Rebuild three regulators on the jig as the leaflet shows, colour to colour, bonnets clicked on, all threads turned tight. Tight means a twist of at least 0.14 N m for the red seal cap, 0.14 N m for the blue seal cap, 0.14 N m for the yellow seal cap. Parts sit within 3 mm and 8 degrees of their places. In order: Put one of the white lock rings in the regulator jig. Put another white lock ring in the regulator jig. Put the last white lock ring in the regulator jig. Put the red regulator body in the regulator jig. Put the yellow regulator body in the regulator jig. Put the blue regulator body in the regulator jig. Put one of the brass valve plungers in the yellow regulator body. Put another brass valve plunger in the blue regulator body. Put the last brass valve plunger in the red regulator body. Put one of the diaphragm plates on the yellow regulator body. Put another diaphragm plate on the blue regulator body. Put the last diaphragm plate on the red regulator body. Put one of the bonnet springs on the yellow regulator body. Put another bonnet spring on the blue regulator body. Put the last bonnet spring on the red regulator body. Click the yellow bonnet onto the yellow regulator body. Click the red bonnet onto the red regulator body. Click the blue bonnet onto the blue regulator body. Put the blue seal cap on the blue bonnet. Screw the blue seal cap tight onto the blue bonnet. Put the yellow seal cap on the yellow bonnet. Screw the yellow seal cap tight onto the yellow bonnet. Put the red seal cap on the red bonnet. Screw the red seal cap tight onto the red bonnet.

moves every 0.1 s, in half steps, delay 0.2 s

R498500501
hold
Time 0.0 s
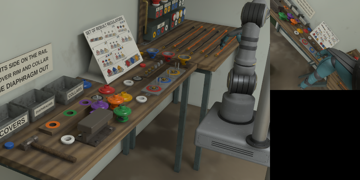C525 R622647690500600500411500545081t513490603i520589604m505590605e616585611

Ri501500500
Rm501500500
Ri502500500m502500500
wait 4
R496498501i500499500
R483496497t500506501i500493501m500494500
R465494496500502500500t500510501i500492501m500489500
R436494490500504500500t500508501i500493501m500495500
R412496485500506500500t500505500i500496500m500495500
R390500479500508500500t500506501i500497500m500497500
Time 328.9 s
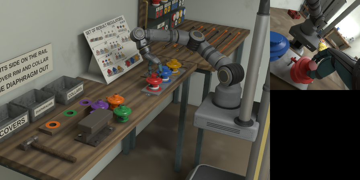C525 R533688704500600500581500441029t512519605i520561606m506560606e585652734

Rt501510497i499492498m500495497
Rt501515496i499490498m499493497
R501500502500516500500e511488502
R501500502500542500500t501515496i499491498m500493498e531474509
R501500502498576501500
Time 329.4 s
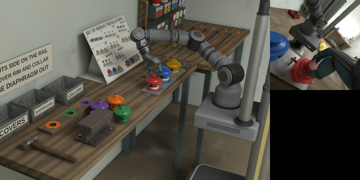C525 R533689704500600500580500440027t512520604i520559605m505559605e585652734

R501500502498604501500t502516496m500492498
R500500500498622501500t503518495i498490497m500491497
R500500500500630500500t503520494i498489497
R498500501500632500500t503521494i498488497m500490497
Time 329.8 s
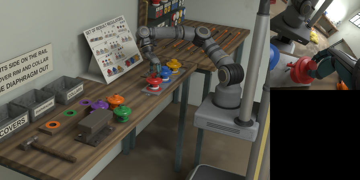C525 R533689704500600500537500407026t512520604i521559605m505559605e597645739

R498500501498632501500
R501500502498632501500
R500500500498630501500
R500498500500630500500
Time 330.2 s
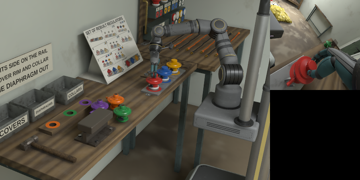C525 R533689704500600500458500409026t512520604i521558605m506559605e618633736

R498498501500630500500
R500500503500628500500e547436360
R500500503498622501500t505521493i498489497
R500500503498614501500
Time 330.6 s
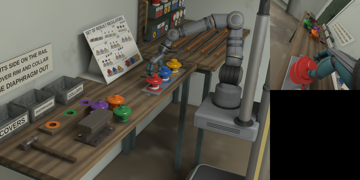C525 R533689704500600501406501466026t511520604i521558605m506559605e631618714

R498502501500604500500
R499502498500594500500
R497500500500594500500
R497500500501606502500
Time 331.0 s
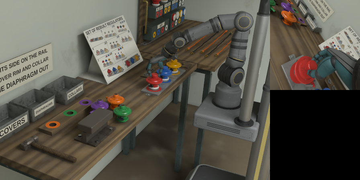C525 R533689704501600500405501530026t512520604i521559605m506559605e632615699

R498500501501620502500
R498500501501630502500
R498500501500632500500e406508407
R498500501500632500500e401526372
